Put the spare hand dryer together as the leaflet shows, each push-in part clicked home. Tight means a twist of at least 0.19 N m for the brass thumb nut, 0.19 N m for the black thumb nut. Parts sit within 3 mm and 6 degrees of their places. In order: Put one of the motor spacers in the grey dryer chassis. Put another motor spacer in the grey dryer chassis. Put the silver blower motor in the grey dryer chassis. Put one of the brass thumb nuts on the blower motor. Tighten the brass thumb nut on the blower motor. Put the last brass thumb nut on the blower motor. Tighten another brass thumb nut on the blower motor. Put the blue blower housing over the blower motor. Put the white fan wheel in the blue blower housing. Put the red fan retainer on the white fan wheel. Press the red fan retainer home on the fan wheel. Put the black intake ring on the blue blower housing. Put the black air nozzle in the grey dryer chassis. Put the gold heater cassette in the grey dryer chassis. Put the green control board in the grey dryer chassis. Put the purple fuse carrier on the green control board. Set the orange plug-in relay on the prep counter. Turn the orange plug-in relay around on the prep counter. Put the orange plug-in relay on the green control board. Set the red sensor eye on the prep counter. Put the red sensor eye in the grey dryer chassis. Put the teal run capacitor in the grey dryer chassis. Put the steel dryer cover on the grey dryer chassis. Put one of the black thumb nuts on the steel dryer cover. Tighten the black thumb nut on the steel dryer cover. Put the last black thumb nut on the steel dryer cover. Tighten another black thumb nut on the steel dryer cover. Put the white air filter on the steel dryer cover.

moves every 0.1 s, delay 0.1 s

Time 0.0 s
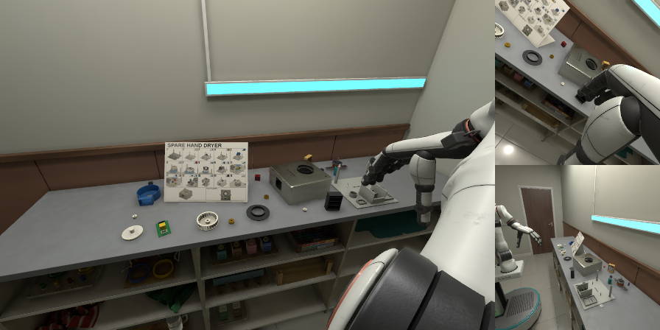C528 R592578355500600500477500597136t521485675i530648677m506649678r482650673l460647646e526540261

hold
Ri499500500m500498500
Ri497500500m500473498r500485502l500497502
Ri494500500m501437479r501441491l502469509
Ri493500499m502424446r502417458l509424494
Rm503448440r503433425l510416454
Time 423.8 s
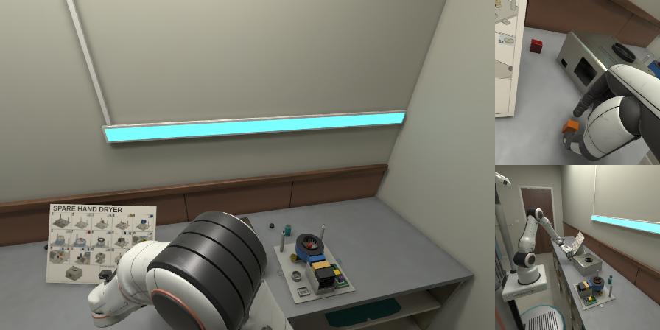C528 R436683357493599515561492579015t521541677i521595678m509561605r486557594l469555584e491552285

Rt500504500i500495500
Rt500504500i501495500
Rt500504500i501495500
Rt500504500i501495500m499500500
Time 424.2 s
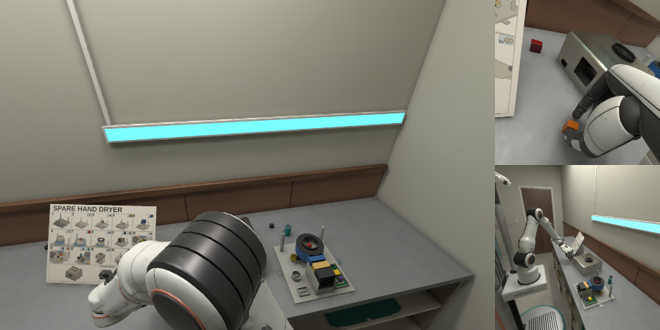C528 R436683357493599515561492579008t522546677i522589678m509562605r486557594l469555584e491552285

Rt500504500i501495500
Rt500504500i501495500
Rt499504500i500495500
Rt499500500i499500500
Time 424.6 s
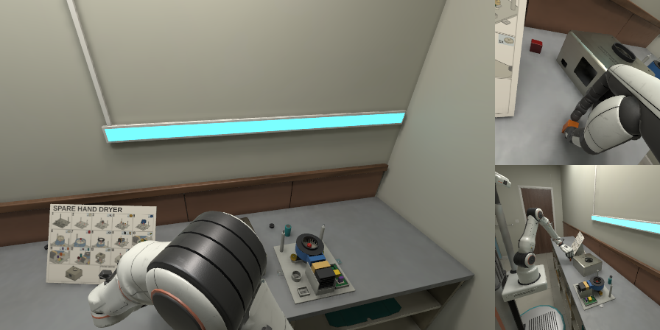C528 R436683357493599515561492579001t522551677i524584678m508562605r486557594l469555584e491552285

Rt500505498i500495498m501500499r500500499l501500499
Rt501510496i501489496m501500495r500500496l501501496
Rt502515495i502486495r500500496
Rt502513496m500500495r500500496l501501496
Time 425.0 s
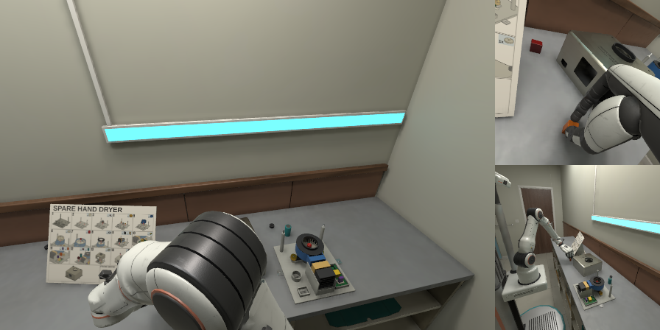C528 R436683357493599515561492579000t521552676i523582678m509562602r486557591l470556582e491552285

Rt501508498i501493498m500500496r500500496l501501497
Rt500504499i500498499m500500496r500500496l500501497
Ri500498500m500500496r500501497
Rt499499500m500500498r499502498
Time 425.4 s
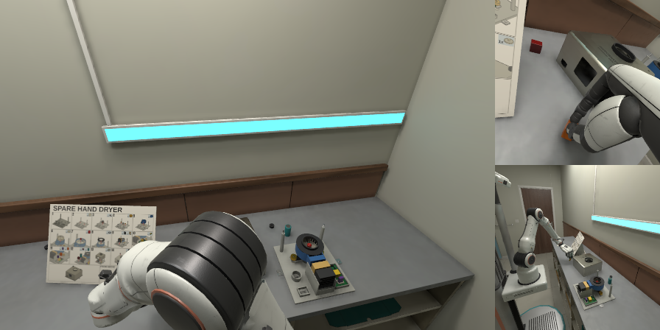C528 R436683357493599515561492579000t522557675i523578677m509562597r486557587l470557578e491552285

Ri500499500m500500501r500501500
Rt500501500i500501500r500499501l500500501
Rt501500500
Rt501499500i500502500
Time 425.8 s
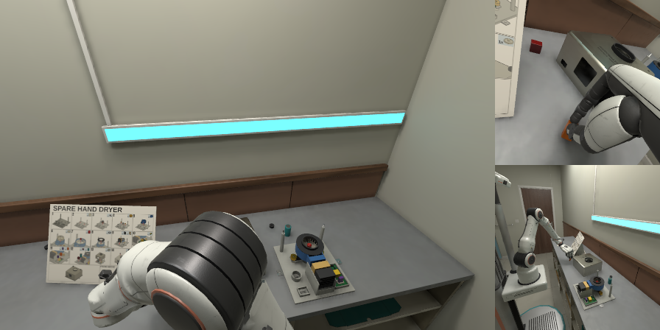C528 R436683357494599515561492579000t522556675i523578677m509562597r486558586l469557577e491552285

Rt500497500i499502499l501500500
Rt500496500i500503500
Rt500489501i499512501m500500503r500500503l501500502
Rt499483501i498521501m500499505l501498504
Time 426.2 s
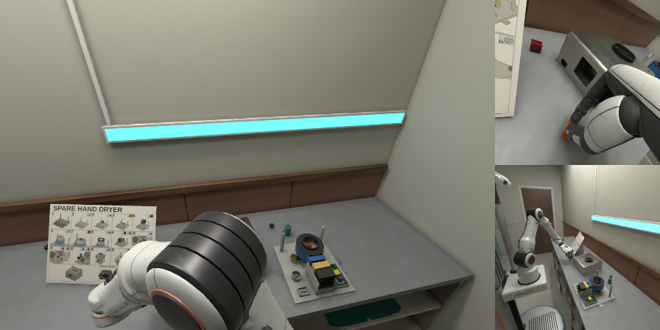C528 R436683357494599515561492579000t522554675i523581676m509563597r486557586l470557578e491552285

Rt499483501i498519500m500499505r500500503
Ri499509500m500500503r500500503l500499503
Rt500495501i500501501m500500503r500500503l500500503
Rr500500503
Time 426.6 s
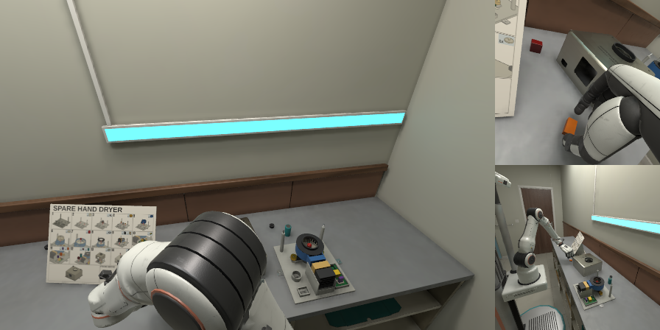C528 R436683357493599515561492579025t521535676i521602677m509562603r486557590l470555582e491552285

Rt500499500
hold
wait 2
R501496500501505500500t501502500i500496499
R500494500501510500500
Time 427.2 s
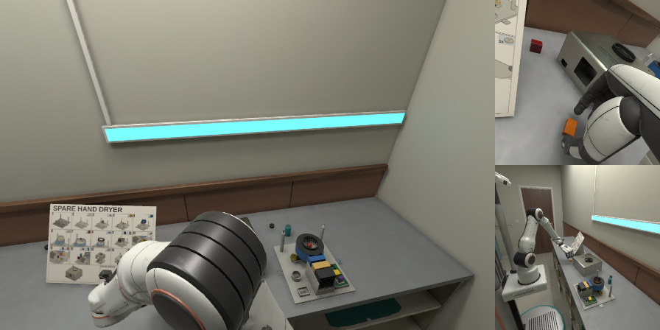C528 R436683357493599515561492579027t521533676i522601678m509562605r486557593l470555584e491552285

R499495500501514499500t501507499i501492498m500500497r499500498l500500498
R499498500502516498500t500499500i500501500m500500501r500500501l500500501
R499499499503517498500t500504500i500497500m500500499r500500499l500500499
R500499500503518499500t499498501i499502501m500500502r500500501l501500501
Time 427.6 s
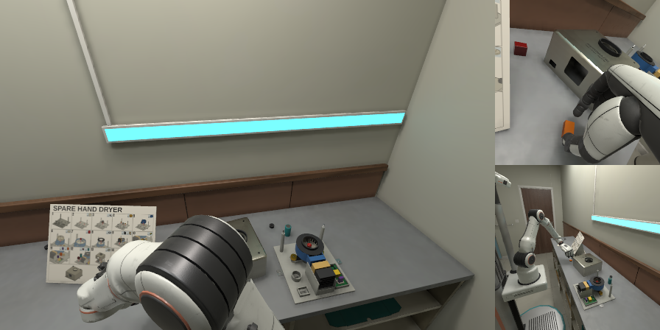C528 R435681357498598518575489565020t522537676i522595677m509562603r486557592l469555584e486555286

R500499500503518500500t500503500i500498500m499500500l501500500
R500499500503518499500t499498500i499501500m500500502
R499499500503517499500t500499500
R499499500503517500500
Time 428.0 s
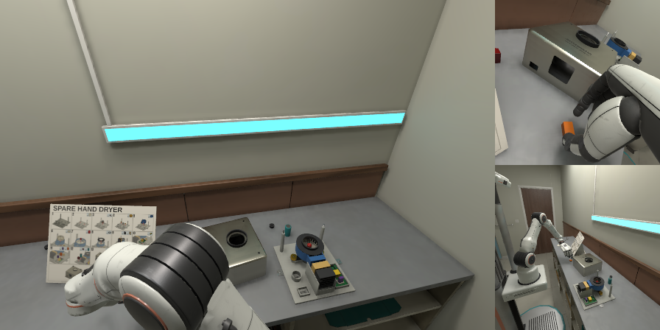C528 R435681357506597523591485538020t521537676i522597678m509561605r486557593l470555584e477563290

R500499500504517500500
R500499500505517500500
R499499500505517500500
R499498500505517500500
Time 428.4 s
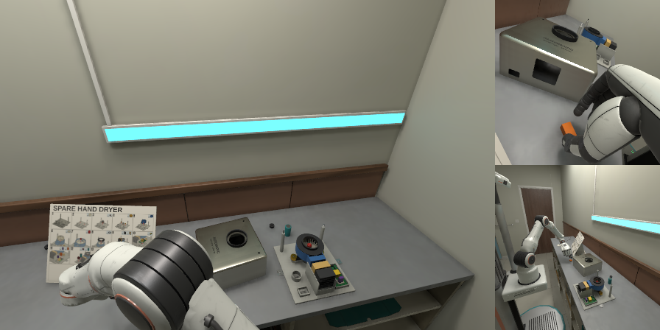C528 R435681357513595527598484512021t521536676i521597678m509561606r486557593l470555584e472569294

R500499500505517501500
R500499500505517501500
R500499500506516501500
R499499500506516501500
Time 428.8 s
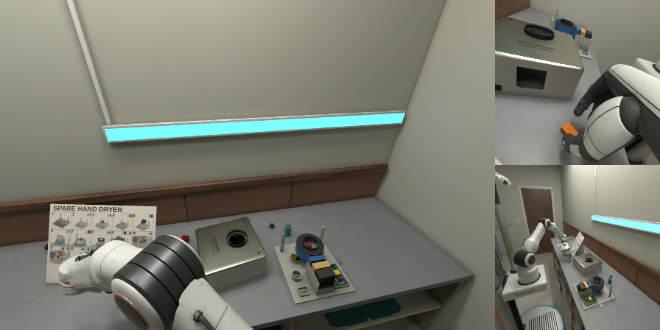C528 R435680358520593530598484484021t521536676i521597678m509561606r486557593l470555584e468576298

R500499499506517502500
R500499499507516502500
R500498500507516502500
R500498500507516502500
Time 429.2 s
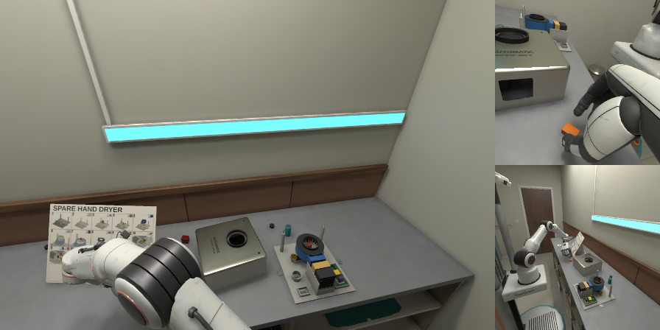C528 R434680358526590534591489459021t521536676i521597678m509561606r486557593l470555584e466580301

R500499500507516502500
R500500499508515502500
R500502499506511502500
R501505499504507501500
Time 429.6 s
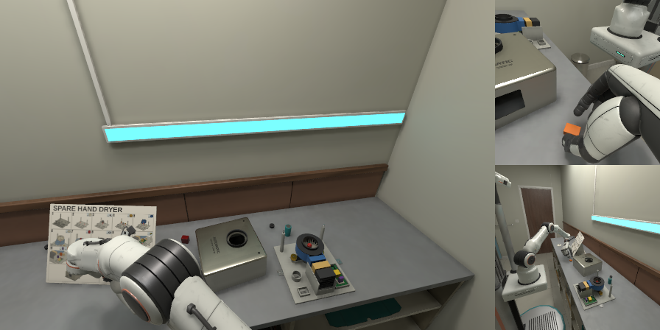C528 R434680358532587537578497438021t521536676i521597678m509561606r486557593l470555584e465584304

R501504500502503501500
hold
hold
hold
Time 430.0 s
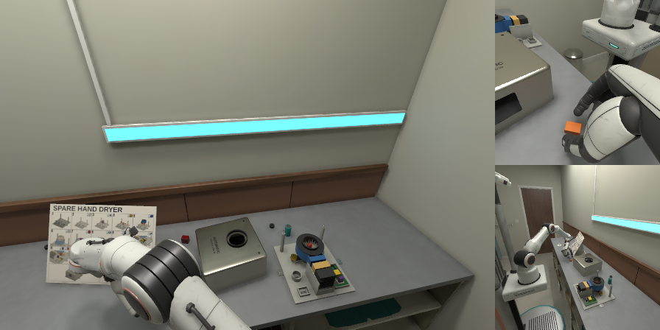C528 R434681358533586538576500434021t521536676i521597678m509561606r486557593l470555584e465584304

R505505496500500501500
R508511492501499502500
R507513493502499502500
R504513496
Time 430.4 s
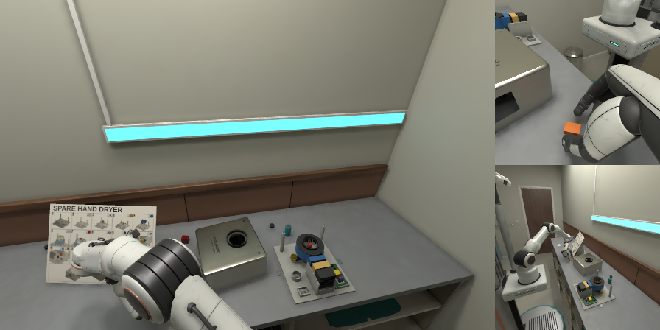C528 R436685356532586539576502435021t521536676i521597678m509561606r486557593l470555584e466582303

R502512499
R501509499
hold
R501501499
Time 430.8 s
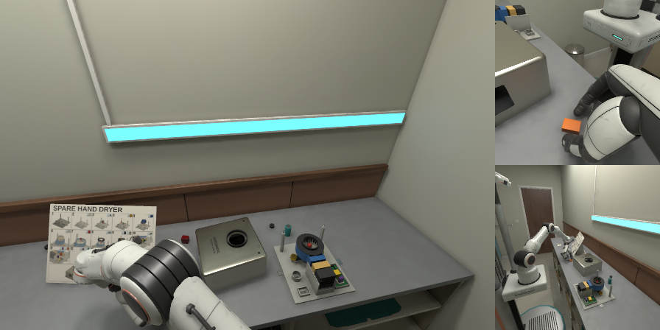C528 R436689356531586540576502435021t522536676i522597678m509561606r486557593l470555584e465584303

hold
Rt499499500i499500501
hold
R501500500
R501500500i499501500
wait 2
Rt500505500i500495500
hold
Rt500505500i500494500
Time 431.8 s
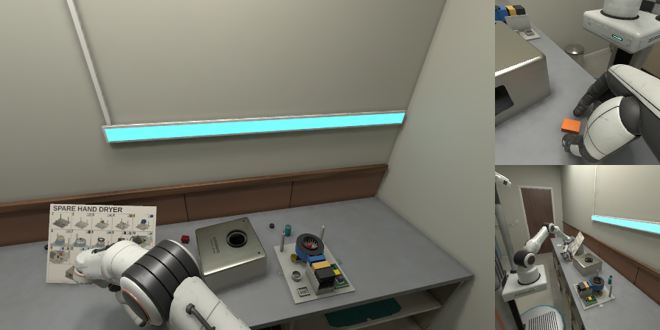C528 R436689356531586539576502435017t521539677i522594678m509561606r486557593l470555584e465584304

Rt500504500i500494500
Rt500504500i500493499
Rt500504500i500492499
Rt500504500i500494500
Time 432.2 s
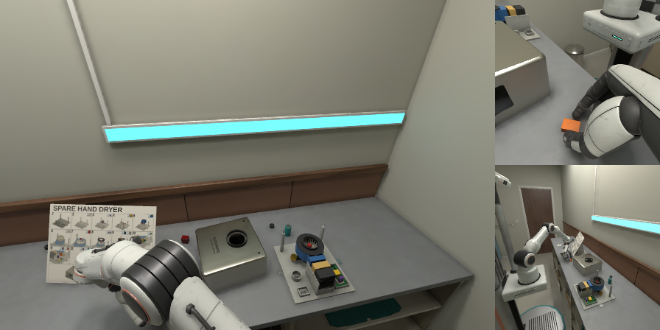C528 R436689356531586540576502435009t522544677i522587678m509561606r486557593l470555584e465584304

Rt500504500i501496500
Rt500501499i500498499m499500499
Rt500506498i501494498m500500497r500501498l500500498
Rt501510497i502490497m500499495r500500496l501500496
Rt501512497i502489497m500500495r500500496
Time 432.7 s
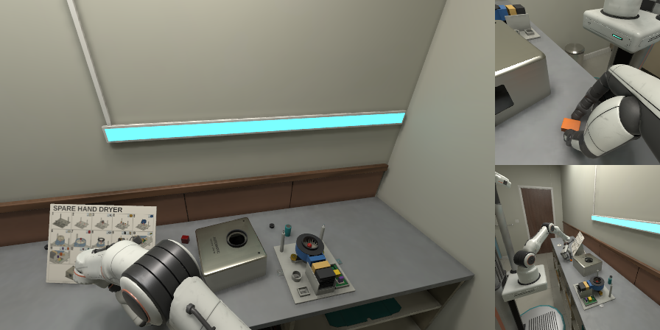C528 R436689356531586540576502435007t522545676i522584678m509562604r486557592l470556583e465584303

Rt500510497i501491497m500500495r500500496l501501496
Rt500506499i500495499m500500495r500500496l501501496
Rt500505499i500496499m500500496r500501496
Rm500500496r500501496l500501497
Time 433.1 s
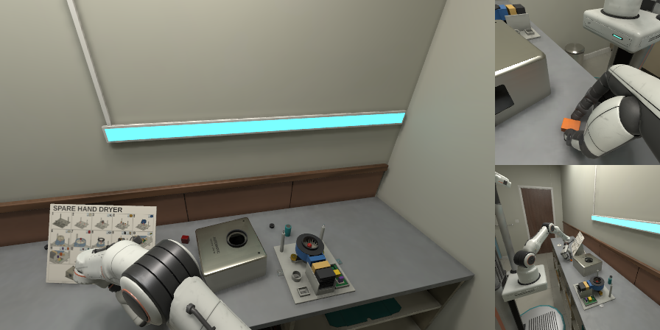C528 R436689356531586540576502435006t522545676i522584678m509562597r486557586l470556578e465584303

Rt501507498i501495498m500500496
R501496499t500505499i500496499m500501497r499501498l500501498
R501489499m500501498r499502498l500501499
R501482500500498499500
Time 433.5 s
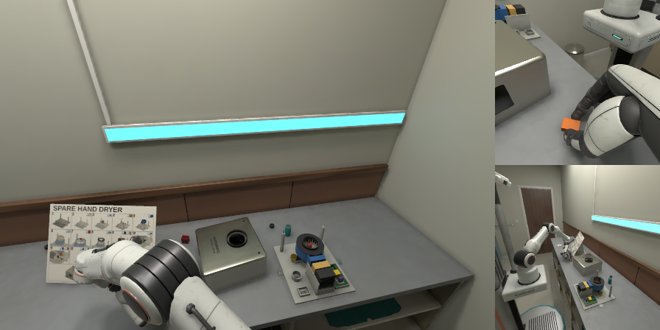C528 R436688356531586540576502435007t522545676i522585678m509562593r486558583l470558575e466583303

R501478500499495497500
R501481498498491495500t501505499i501494498
R501490498498486493500t501507499i501493498m500501499r500501499l500500499
R501497498498484491500t501508498i501492498m500501498r500501498
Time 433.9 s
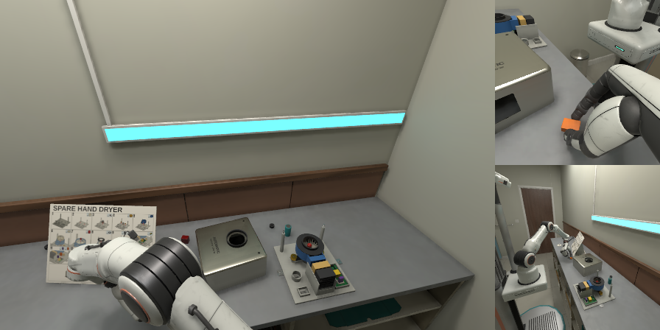C528 R436681356531586540581498441007t522545676i522585678m509563592r486559582l469558574e466580301

R500499498498484490500t500510497i501492497m500501498r500501498l500501498
R500500498498484490500t501511497i502490497m500500498
R501500498497485490500t501512497i502489496
R501499498497485490500t501511497
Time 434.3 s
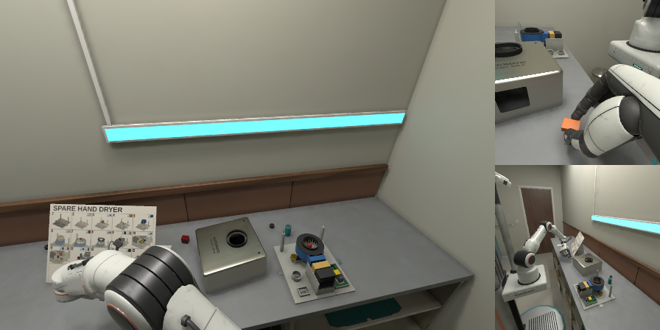C528 R436680356532584545592485463007t522546676i522584678m509564590r486560580l469559573e464581297

R501499498498484490500r499501499
R500499497498484490500
R500499498497485490500
R501499498497485490500
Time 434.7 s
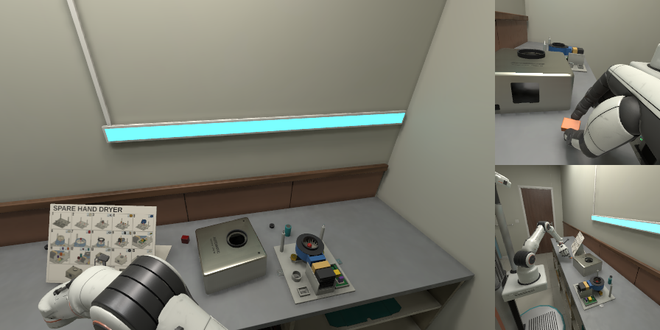C528 R436680355533581549594469487006t522546676i523584678m510564590r485561580l469559572e462581293

R501499498497485490500
R501499498497486489500
R501499498497486489500
R501499498498486490500
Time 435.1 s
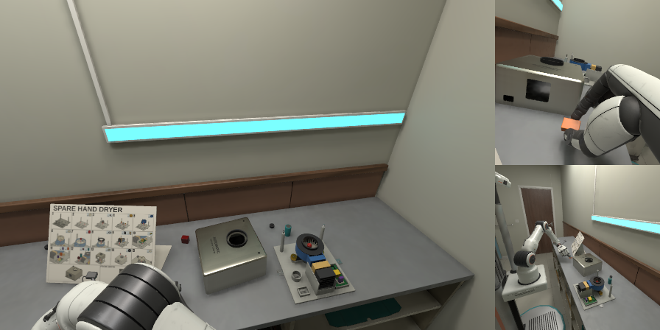C528 R436680355534578552588454511006t522546676i523584678m510564590r485561579l468559572e461580289

R501498498497485489500
R500499498497486489500
R500499498497486489500
R501499499497486488500
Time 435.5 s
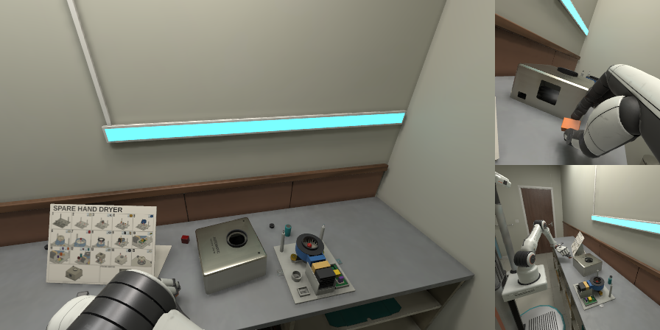C528 R436679355535575556573440534006t522546676i523584678m510564590r485561579l468559572e461578284

R501499498497486488500
R501499498497486489500
R501499498497486489500
R501499499497490491500
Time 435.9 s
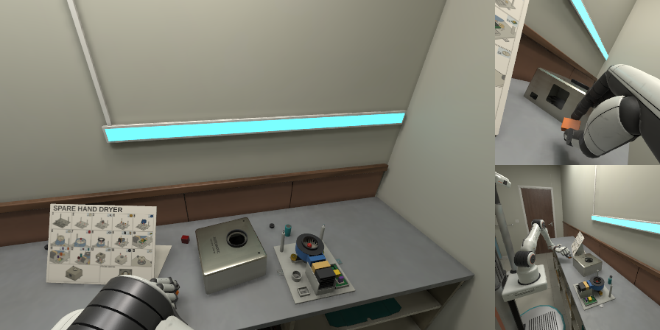C528 R436679354536572559554432550006t522546676i523584678m510564590r485561579l468559572e462576281

hold
R501499500
Rt501509497i501491497m500500499
Rt501506499i500495499
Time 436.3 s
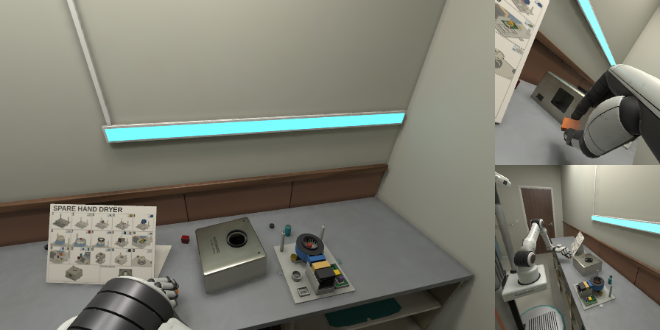C528 R435679354536571561544430556006t522546676i523584678m510564590r485561579l468559572e462574280

R501499499499497497500t501504499i500496499m500500501r500500501l501500501
R501499499498491492500m500500502l501499502
R501499499497487489500t501505499r500499502
R501499498496487487500t500507498i501493498r500499500l501500500
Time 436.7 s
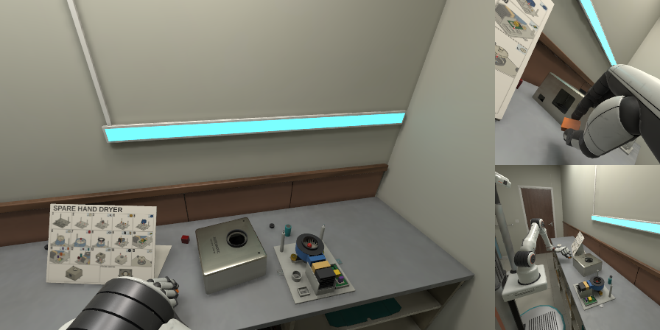C528 R435679354537570562536428560007t522545676i522585678m510564590r485561580l469559573e463574279

R500499498496487487500t500508498i501492498r500500499
R500499498496487488500t500509497i501491497m500500499r500501498
R501500498496487488500t501510497i502490497l500500499
R501499499496487487500t501511497i502488496
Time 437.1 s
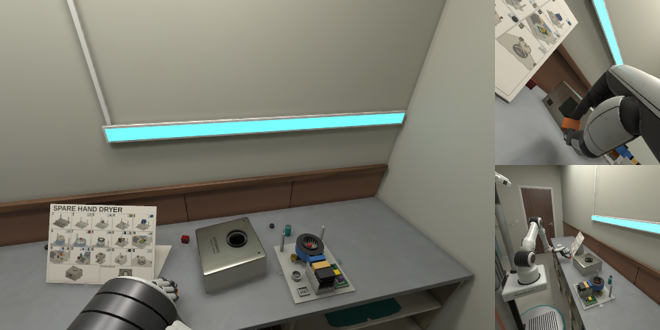C528 R435679354537566565509428569007t522546676i522585678m510564590r486560580l469559573e465570278

R501499499496488487500
R501499499496488487500
R501499498496488487500
R501499498496488487500
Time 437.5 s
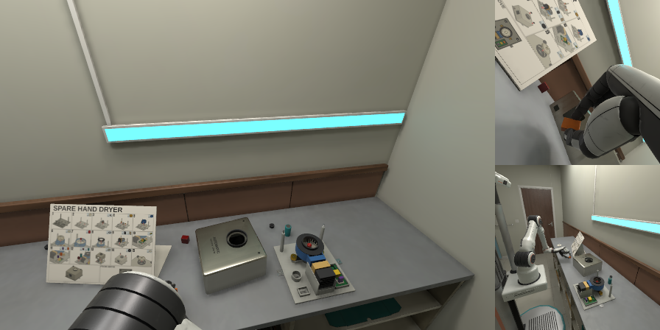C528 R435678354538563568480434572006t522546676i522584678m510564590r486561580l468559572e469566276

R501499499496489487500
R501499499496489486500
R501499499496489486500
R501499499496489487500
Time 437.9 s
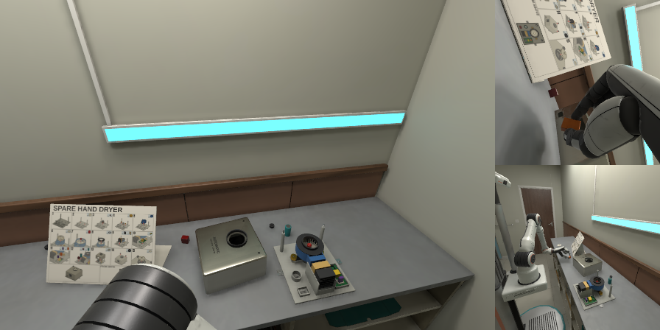C528 R435678353539559571454445570006t522546676i522584678m510564590r486561580l468559572e473562276

R501499499495489486500
R501499498495489486500
R501499498495489486500
R501500499495489486500
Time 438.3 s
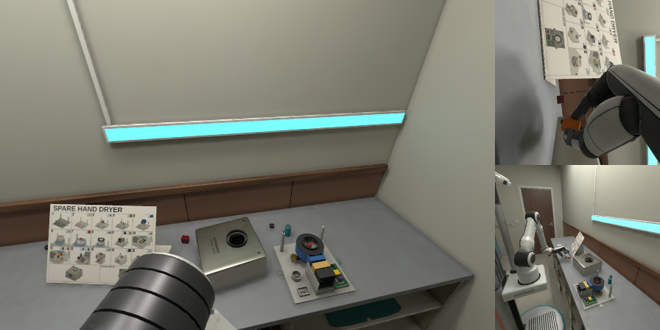C528 R435678353540555574433462564006t522546676i522584678m510564590r486561580l468559572e478558276

R501502499495490486500
R501505499495490486500
R501510499496492488500
R501516499498495493500
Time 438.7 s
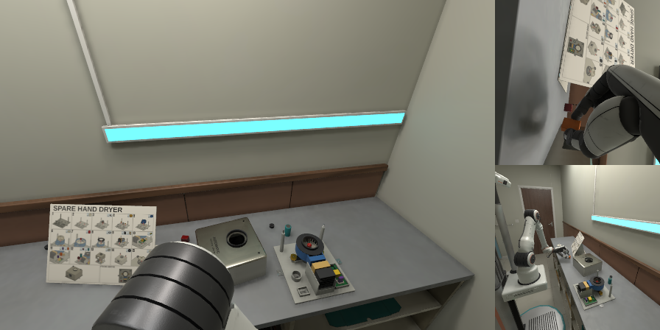C528 R435680353540550577416486552006t522546676i522584678m510564590r486561580l468559572e483555277

R500515499499498498500
R501507500t500509498i501491498m499500499
Rt500508498i501492498r500501499
Rt500504499i500496499
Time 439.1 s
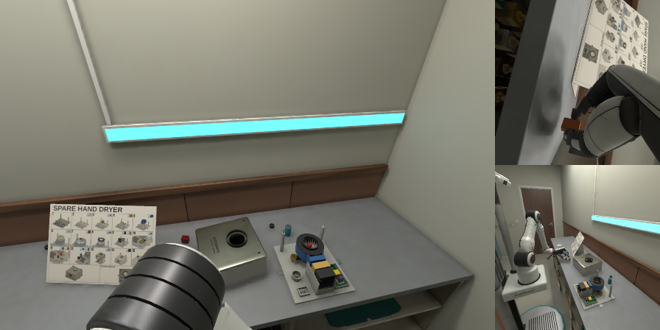C528 R435685352540550577414490550007t522546676i522584678m509564589r486561580l468559572e480557278

Rm500500502r500500501l501500501
R500502501499500499500r500499502
R498505502498499498500m500500503l501499502
R497506503499499498500
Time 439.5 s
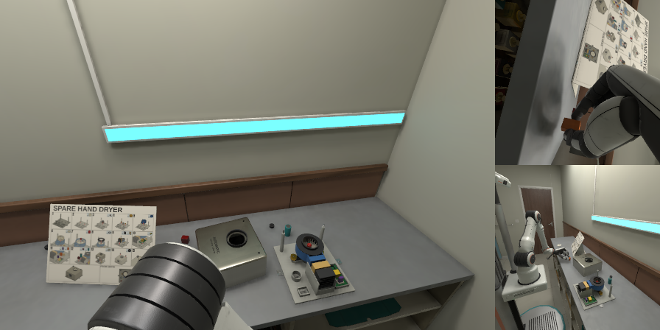C528 R435685353540550577414491550007t522545676i522585678m509564590r486561581l469559573e480557278

R498506501
R500505500
R501504500
R501502500499500500500
